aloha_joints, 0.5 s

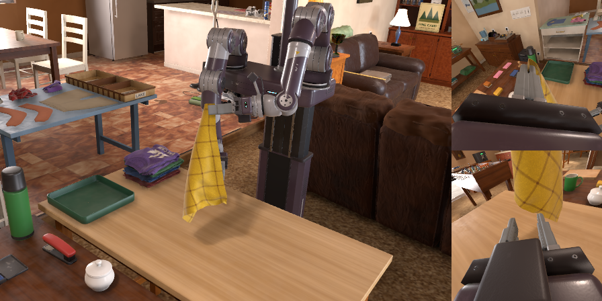R joints -19 81 54 63 -21 -97 -6, 413 16 985, 75 64 -17, 64 -77 -1, 38. L joints 14 24 55 71 -82 -73 -173, 556 98 1292, 49 -85 -18, -82 -39 -41, 2. Torso joints 980. Base. Camera 1546 858 1711, -75 -53 -40, -60 80 5
[0.250, 0.413, 0.952, 1.236, -1.424, -1.277, -3.026, 0.02, -0.327, 1.411, 0.946, 1.099, -0.371, -1.694, -0.102, 0.40, 0.980, 0.000, 0.000, 0.000]

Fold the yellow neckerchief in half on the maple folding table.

[0.250, 0.389, 0.976, 1.225, -1.425, -1.273, -3.016, 0.00, -0.326, 1.390, 0.969, 1.094, -0.372, -1.691, -0.101, 0.40, 0.977, 0.000, 0.000, 0.000]
